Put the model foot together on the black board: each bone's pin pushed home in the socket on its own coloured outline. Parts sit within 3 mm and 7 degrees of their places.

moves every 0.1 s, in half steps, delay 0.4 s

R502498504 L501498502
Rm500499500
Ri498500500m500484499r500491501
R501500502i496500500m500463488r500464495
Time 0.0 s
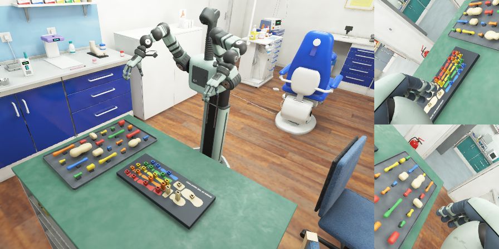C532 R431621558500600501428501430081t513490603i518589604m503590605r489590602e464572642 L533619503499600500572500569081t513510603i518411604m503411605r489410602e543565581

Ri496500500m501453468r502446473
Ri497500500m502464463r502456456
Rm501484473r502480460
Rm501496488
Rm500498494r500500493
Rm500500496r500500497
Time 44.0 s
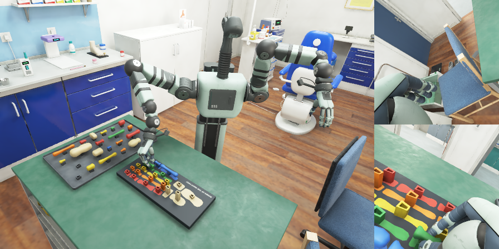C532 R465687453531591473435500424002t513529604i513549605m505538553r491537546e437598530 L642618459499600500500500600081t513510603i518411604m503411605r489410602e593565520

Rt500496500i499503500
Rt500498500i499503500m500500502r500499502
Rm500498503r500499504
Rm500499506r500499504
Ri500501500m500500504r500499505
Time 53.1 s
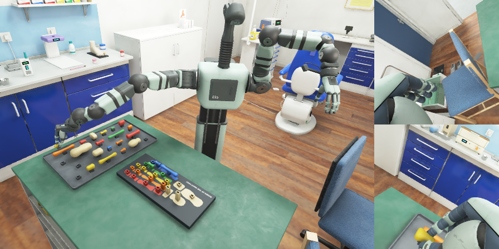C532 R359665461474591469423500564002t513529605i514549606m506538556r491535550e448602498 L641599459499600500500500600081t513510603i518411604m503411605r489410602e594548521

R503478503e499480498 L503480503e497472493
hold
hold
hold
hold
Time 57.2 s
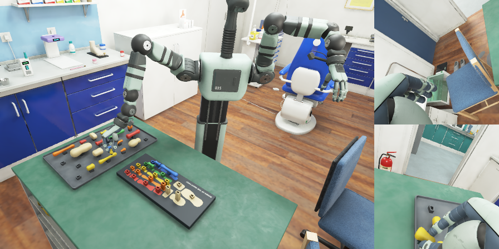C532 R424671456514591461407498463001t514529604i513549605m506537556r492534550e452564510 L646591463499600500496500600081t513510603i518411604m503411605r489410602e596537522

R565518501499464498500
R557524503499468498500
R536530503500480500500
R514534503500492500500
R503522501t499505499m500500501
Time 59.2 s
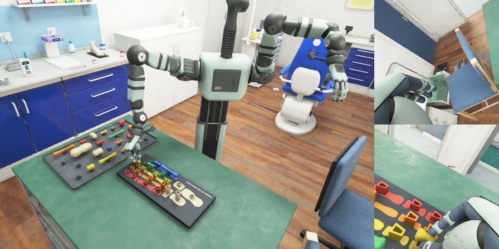C532 R448685457532591472433500426001t512529604i513549605m506537557r492534550e447576507 L646591463499600500496500600081t513510603i518411604m503411605r489410602e596537522

R503498501
hold
hold
R501502502
R501506502
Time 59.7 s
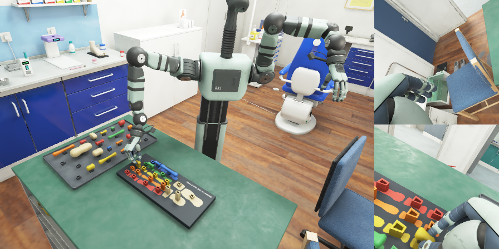C532 R448686457532591472433500426001t513529605i513549605m506537557r492534550e446577507 L646591463499600500496500600081t513510603i518411604m503411605r489410602e596537522

R501506502
R501504502t500504499i500496499
R503502501t500501500i500499500
Rt500499500i500501500
hold
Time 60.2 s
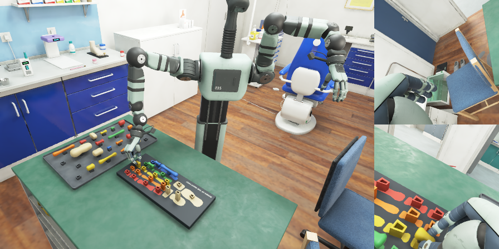C532 R448687457532591472433500425001t513529605i513549605m506537557r492534550e446578506 L646591463499600500496500600081t513510603i518411604m503411605r489410602e596537522

Rt500499500i500501500
R502498504t500499500i500501500
R502498504t500497500i499503500
Rt500497500
Ri500503500m500500502r500500502
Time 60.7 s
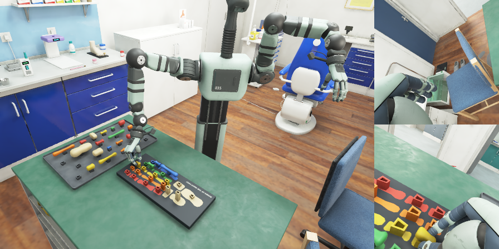C532 R448688457532591472433500425003t513528605i513550605m506537557r492534550e446579506 L646591463499600500496500600081t513510603i518411604m503411605r489410602e596537522

Ri500502500m500499503r500499504
Rm500499503
Rm500500503r500500503
hold
hold
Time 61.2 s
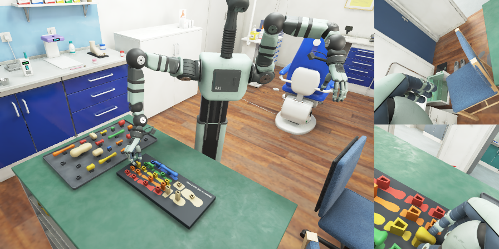C532 R448688457532591472433500426008t513525605i513553605m506537559r492534552e446579506 L646591463499600500496500600081t513510603i518411604m503411605r489410602e596537522

R502476504r500500501
R500456506500502500500t500499500i500501500m499500501
R495450524503510501500t500496500i500504500
R486456545504520505500t500492500i500508500
R477470561505530507500t500491500i500509500
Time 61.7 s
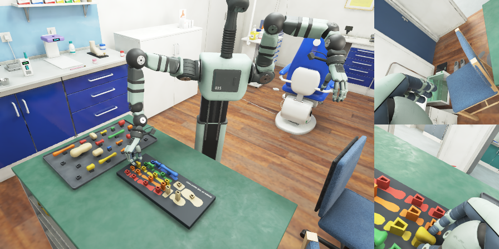C532 R448687457532591472433500426008t513525605i513554605m506536562r492534555e446577507 L646591463499600500496500600081t513510603i518411604m503411605r489410602e596537522

R475486571507534506500
R474494573509534505500
R473498571509534505500
R471498572509536505500
R472498574509536505500
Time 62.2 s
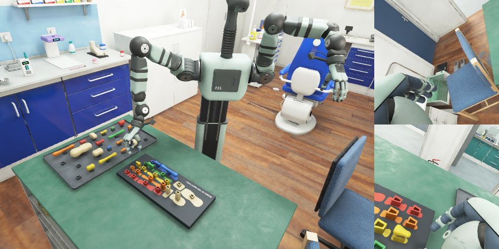C532 R443677470521593470418501443022t513516605i513563606m505536562r492534556e451565511 L647591463499600500496500600081t513510603i518411604m503411605r489410602e596537522

R474498573510534504500
R474500573510534503500
R471500572510536503500
R471500572510536503500
R471498572509536501500
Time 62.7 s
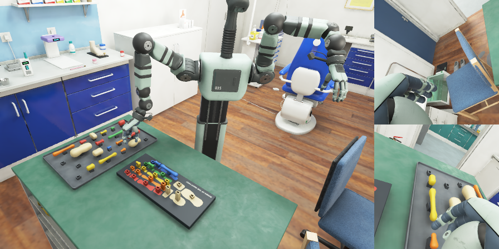C532 R435677488509596473405501469023t513515605i513564605m505536562r492534556e455562509 L646591463499600500496500600081t513510603i518411604m503411605r489410602e596537522

R472498574511536500500
R471498572511534500500
R471498572511534500500
R471498572510536498500
R471498572510536498500
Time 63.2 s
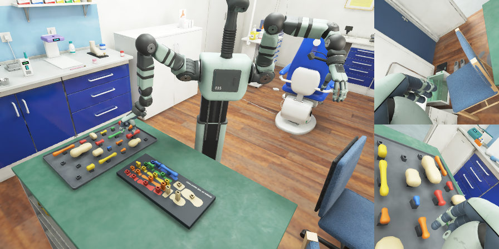C532 R427678507500598480400501502023t513515605i513564605m505536562r492534556e458563504 L646591463499600500496500600081t513510603i518411604m503411605r489410602e596537522

R471498572510534498500
R469500573509534496500
R469500571509536496500
R470498570509536496500e481506516
R472498570509534496500
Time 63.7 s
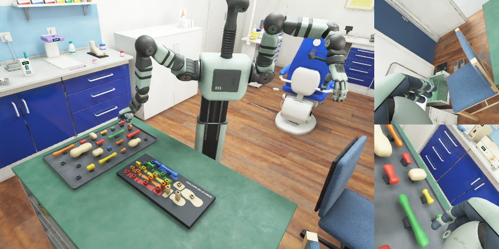C532 R418677528497600491407500537023t513515605i513564605m505536562r492534556e456564505 L646591463499600500496500600081t513510603i518411604m503411605r489410602e596537522

R476502562507530495500
R483514544505520496500
R492522523502510499500
R497516510
hold
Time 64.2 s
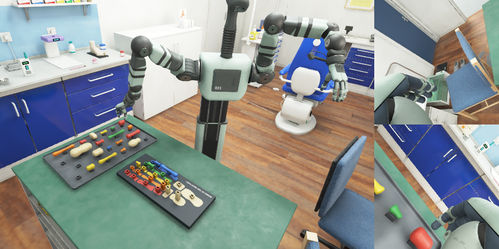C532 R410678545500600499422500563023t513515605i513564605m505536562r492534556e451566509 L646591463499600500496500600081t513510603i518411604m503411605r489410602e596537522

hold
R503498503
hold
hold
R499512503501500497500
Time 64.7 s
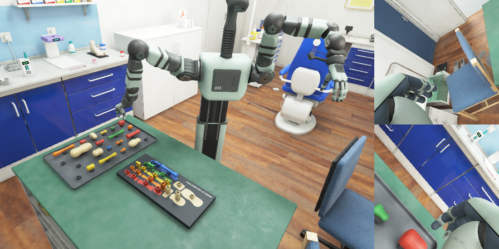C532 R410681547500600500424500565023t513515605i513564605m505536562r492534556e448570510 L646591463499600500496500600081t513510603i518411604m503411605r489410602e596537522

R497524503
R499530503
R501528502499498498500
R502524504
R501518502
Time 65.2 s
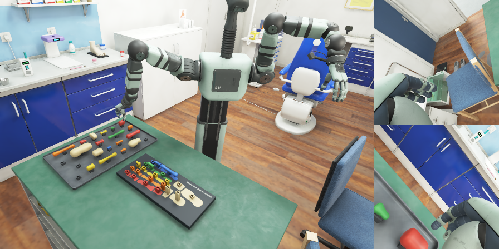C532 R409684547501600500424500565023t513515605i513564605m505536562r492534556e446572510 L646591463499600500496500600081t513510603i518411604m503411605r489410602e596537522

R501510502
hold
R503500501
Rt500504500i500498500
Rt500507500i500495500
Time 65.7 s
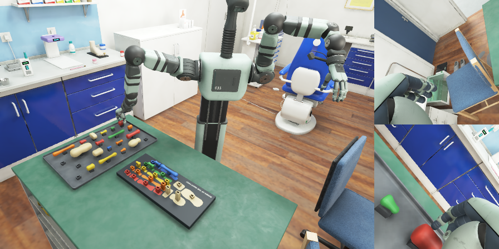C532 R409690547502600500423501564023t513515605i513564605m505536562r492534556e443577511 L646591463499600500496500600081t513510603i518411604m503411605r489410602e596537522

hold
Rt500506500i500495500
Rt500505500i500495500
Rt500505500i500495500
Rt500505500i500494500
Rt500503499i500496499
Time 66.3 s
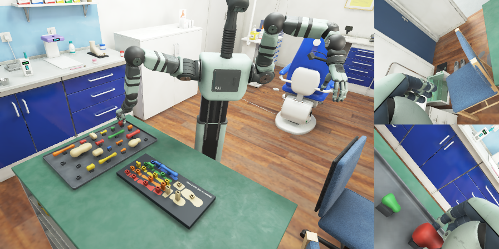C532 R409690547502600500423501564014t513522605i513559606m505536562r492534556e443577511 L646591463499600500496500600081t513510603i518411604m503411605r489410602e596537522

Rt501509497i501491497m500500498r500500498
Rt501514495i502487495m501500497
Rt501515495i502486496r500500497
Rt501515495m500500497
Rm500500497r500500498
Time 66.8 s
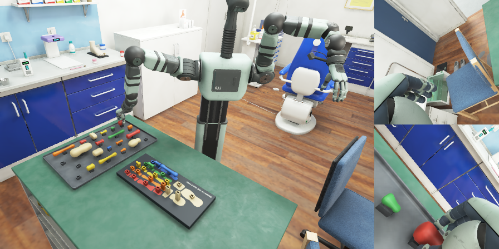C532 R409690547502600500423501564010t513524605i513556606m505536562r492534555e443577511 L646591463499600500496500600081t513510603i518411604m503411605r489410602e596537522

Rr500500498
Rt501513496i501485495m500500497r500500498
hold
R502494504m500500497r500500498
R502488504
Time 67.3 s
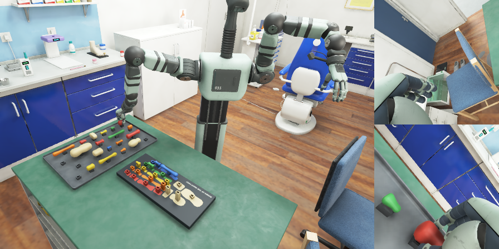C532 R409690547502600500423501564008t513526604i514556606m505537557r492534552e443577511 L646591463499600500496500600081t513510603i518411604m503411605r489410602e596537522

R503482501
R503474501t501514496m500501499r500501498
R505458496501496502500
R511442485501488502500
R526438459501478502500
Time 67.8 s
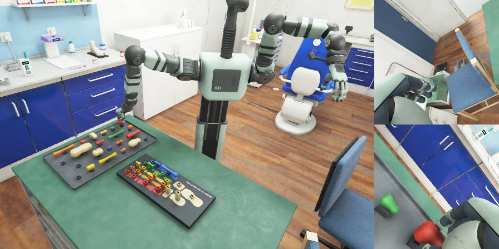C532 R409688547502600500423501564008t513525604i512555605m506537554r492534549e444576511 L646591463499600500496500600081t513510603i518411604m503411605r489410602e596537522

R538446435501470502500i502486496r500501499
R546464417501466502500
R550480411501466502500
R553492407501466502500
R553498407500464500500
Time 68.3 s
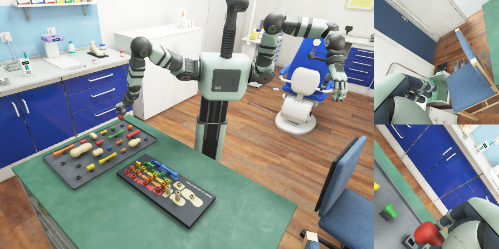C532 R414675538500600501415500552009t513525604i512555605m506537553r492535547e455564506 L646591463499600500496500600081t513510603i518411604m503411605r489410602e596537522

R553500407500464500500
R553498407499464503500
R553498407499466503500e560500471
R553498407498466501500e556498479
R551500408498464501500e559500480
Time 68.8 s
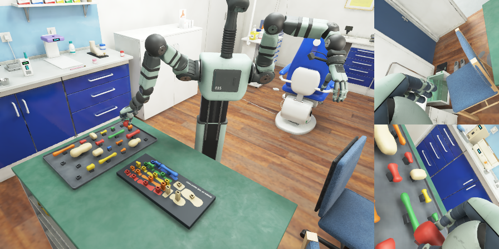C532 R428673511498600501402498519009t513525604i512555605m506537553r492536547e472561495 L646591463499600500496500600081t513510603i518411604m503411605r489410602e596537522

R551500408499464503500e558502483
R551498408499466503500e553502487
R551498408499466503500
R551498408498464501500
R551498408498464501500
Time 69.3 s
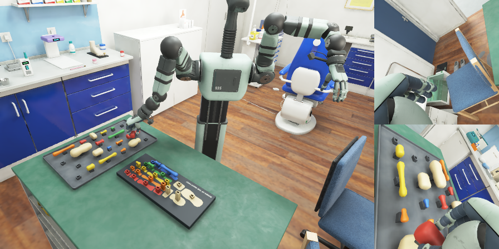C532 R440673488496600500401496490009t513525604i512555605m506537553r492536547e488561489 L647591463499600500496500600081t513510603i518411604m503411605r489410602e596537522

R551498408498464501500
R549498409499466503500
R549498409499466503500
R551500408498464501500
R551498408498464501500
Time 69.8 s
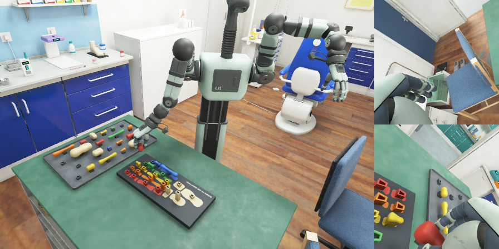C532 R454673463495600498409494458009t513525604i512555605m506537553r492536547e499561487 L647591463499600500496500600081t513510603i518411604m503411605r489410602e596537522

R549498409498466501500
R546498412498466501500
R546498417496466502500t500514496
R542502427496470502500
R533506439497476499500
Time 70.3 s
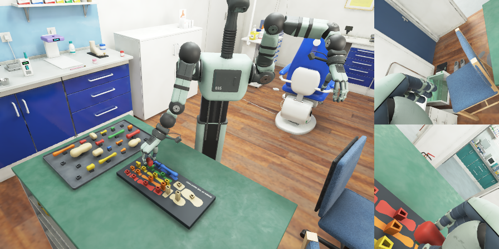C532 R468673435494600495430493429009t513525604i512555605m506537553r492536547e505565485 L647591463499600500496500600081t513510603i518411604m503411605r489410602e596537522

R520520464497486499500
R507530486498494501500
R502522499
hold
hold
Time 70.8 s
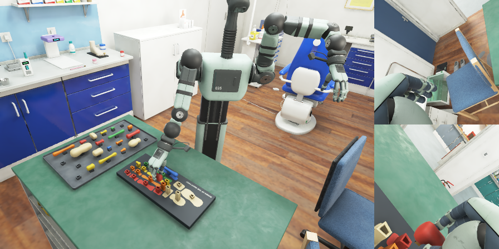C532 R477675419495600493446491416009t512526604i512556605m506537553r492536547e506571481 L647591463499600500496500600081t513510603i518411604m503411605r489410602e596537522

hold
hold
hold
hold
R497498503
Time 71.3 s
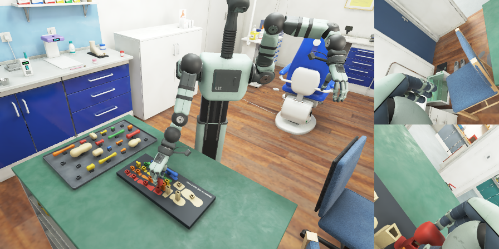C532 R477678419495600492447491416009t512526604i512556605m506537553r492536547e506574480 L647591463499600500496500600081t513510603i518411604m503411605r489410602e596537522

hold
R499498503
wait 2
R497502499501502497500
R493504499
R494506500501502497500
R499506503
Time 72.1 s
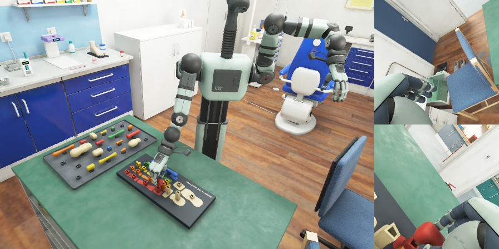C532 R477678419495600492447491416009t512526604i512556605m506537553r492536547e506574480 L647591463499600500496500600081t513510603i518411604m503411605r489410602e596537522

R501504502
R501502502
R499504503
R499504503
R499504503
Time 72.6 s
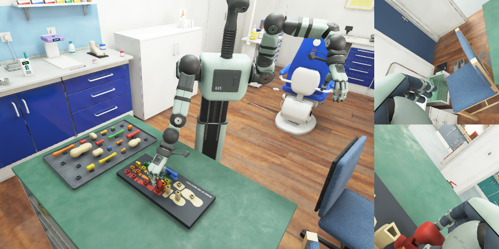C532 R476680418497600493445493417009t512526604i512556605m506537553r492536547e505575480 L647591463499600500496500600081t513510603i518411604m503411605r489410602e596537522

R501504502
hold
R501500502
hold
hold
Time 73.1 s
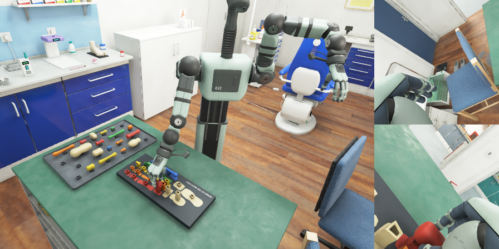C532 R476681418497600493445493417009t512525604i512555605m506537553r492536547e504576479 L647591463499600500496500600081t513510603i518411604m503411605r489410602e596537522

R499502503
R499506503
R499508503
R501506502t501510497i502489497
Rt501504499i501496499
Rt500499500i500501500
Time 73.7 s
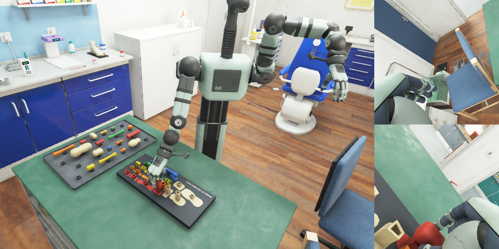C532 R476682418497600493445493417009t512525604i512555605m506537553r492536547e504577479 L647591463499600500496500600081t513510603i518411604m503411605r489410602e596537522

hold
Rt500499500i500501500
Rt500499500
Rt500496500i500503500
Rt500492500i500505500m500499503r500499502
Rt501491500i500504500m500500505r500498505
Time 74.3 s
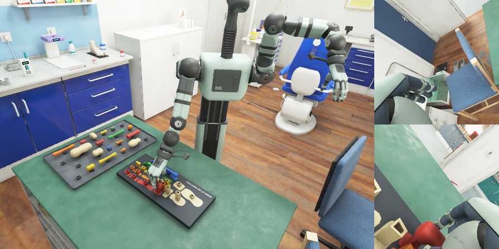C532 R476683418497600493445492417011t512524604i512557605m506538553r492536547e504578479 L647591463499600500496500600081t513510603i518411604m503411605r489410602e596537522

Rt501491501i500501500m500500505r500498505
Rt501490501i500499500m500500505r500499505
R502500506t501490501m500500504r500500504
Rt501490501m500500503r500500503
Rt501489501r500500502
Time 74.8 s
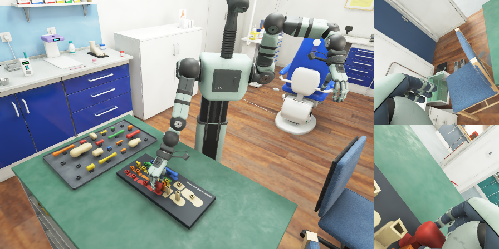C532 R476683418497600493445492417015t512522604i512562605m506537557r492534551e504578479 L647591463499600500496500600081t513510603i518411604m503411605r489410602e596537522

Rt501489501m500500501
R504498505t501488501
R504480505t501488501
R499460509500498500500t501486501i500501500
R482450520501490502500t500487500i500505500
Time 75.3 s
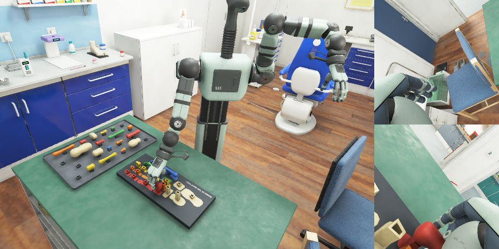C532 R475683418496600493445492417016t513521604i513561605m506537561r492534555e504578479 L646591463499600500496500600081t513510603i518411604m503411605r489410602e596537522

R459452532502480504500t499496500i500508500
R439468542503470503500t499501500i500507500
R427484549504466505500
R424496552504464505500
R425498554504464505500
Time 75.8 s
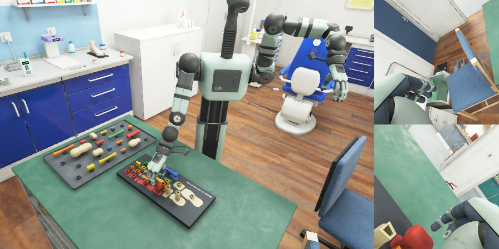C532 R472674421496600494452492413033t513506604i513565605m506537562r492534555e501569482 L647591463499600500496500600081t513510603i518411604m503411605r489410602e596537522

R428498555504462505500
R429498555502462506500
R428498555502464506500
R428498555502464506500
R429498555502462506500
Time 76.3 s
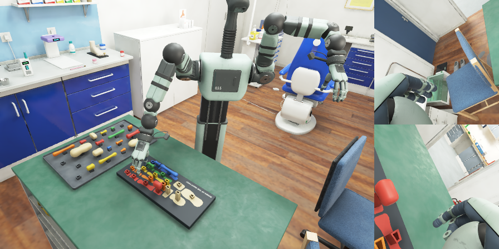C532 R454672433494600496479494402032t513509605i513569605m506537562r492534555e482566487 L646591463499600500496500600081t513510603i518411604m503411605r489410602e596537522

R429500555500462506500
R429500555500464506500
R429498555500464506500
R429498555500464506500
R429498555500464506500
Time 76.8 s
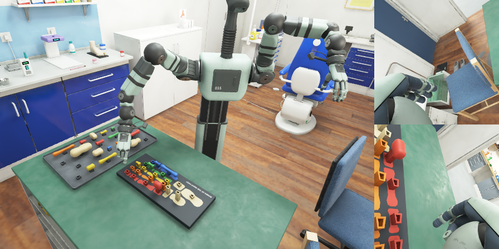C532 R433672449490599494517496402032t513509605i513569605m506537562r492534555e463570495 L646591463499600500496500600081t513510603i518411604m503411605r489410602e596537522

R429498555500464506500
R429498555498464505500
R431500554498464505500
R433506553498464505500e440570581
R446516543498470505500
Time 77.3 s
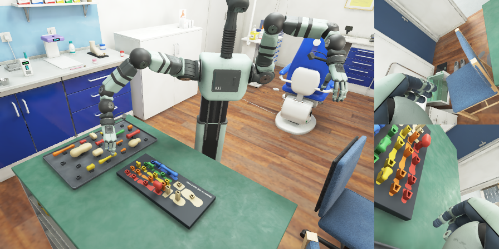C532 R414672463487599491549499413032t513509605i513569605m506537562r492534555e446580505 L646591463499600500496500600081t513510603i518411604m503411605r489410602e596537522

R456524535498476505500
R469530525498482505500e478560552
R484532515499490503500
R502524504
hold
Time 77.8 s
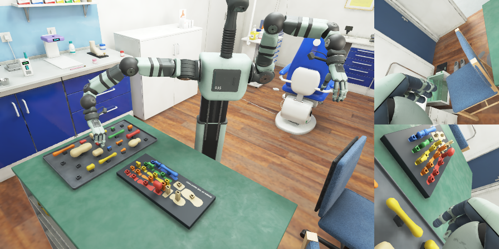C532 R399675474487598486571499430032t513509605i513569605m506537562r492534555e432599524 L646591463499600500496500600081t513510603i518411604m503411605r489410602e596537522

hold
hold
hold
hold
hold
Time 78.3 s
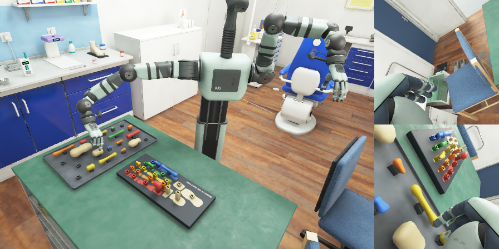C532 R395681476487598484576500435032t513509605i513569605m506537562r492534555e430604528 L646591463499600500496500600081t513510603i518411604m503411605r489410602e596537522

R507496501
hold
hold
hold
R503510503500498500500
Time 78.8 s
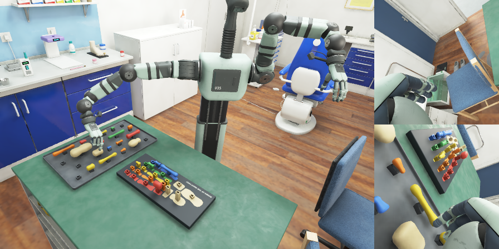C532 R396681476487598484576500435032t513509605i513569605m506537562r492534555e430604528 L646591463499600500496500600081t513510603i518411604m503411605r489410602e596537522

R503522503
R503528503500498500500
R503530501
R503526503
R502518504
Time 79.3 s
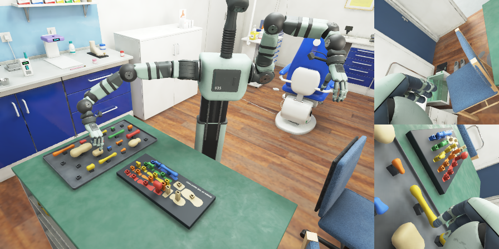C532 R396683476487598484577500436032t513509605i513569605m506537562r492534555e430605529 L646591463499600500496500600081t513510603i518411604m503411605r489410602e596537522

R503508501
R503502501
hold
hold
hold
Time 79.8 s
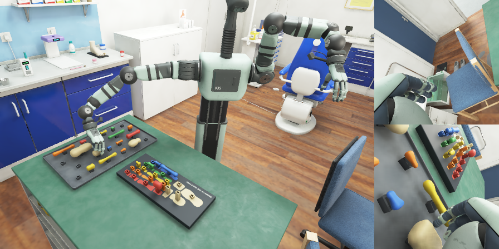C532 R396690476488598484577499436032t513509605i513569605m506537562r492534555e430608530 L646591463499600500496500600081t513510603i518411604m503411605r489410602e596537522

Rt500504500i500497500
Rt500506500i500495500
hold
Rt500504500i500495500
Rt500504500i500495500
Rt500504500i500495500
Rt500504500i500494500
